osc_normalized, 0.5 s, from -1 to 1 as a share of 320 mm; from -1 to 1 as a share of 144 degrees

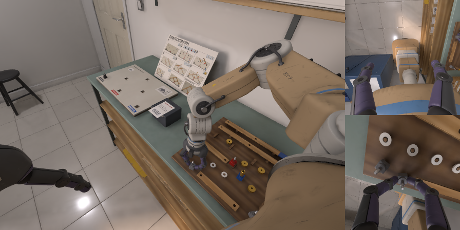R 311 -356 32, 0 0 -100, -94 -33 0, 17, tips 0 -17 145, 0 17 146. L 280 48 352, 0 0 -100, 0 -100 0, 126, tips 0 75 146, 0 -74 147. Base. Head -40 42. Camera 81 -56 636, 57 -48 -67, -64 -77 0

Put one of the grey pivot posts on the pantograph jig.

[0.004, -0.005, 0.184, 0.001, 0.000, -0.002, 0.97, 0.000, 0.000, 0.000, 0.000, 0.000, 0.000, 0.000, 0.000, 0.000, 0.000, 0.000, 0.000, -1.00, 0.000, 0.000, 0.000, 0.000, 0.000, 0.000, 0.000, 0.000, 0.000, 0.000, 0.000]
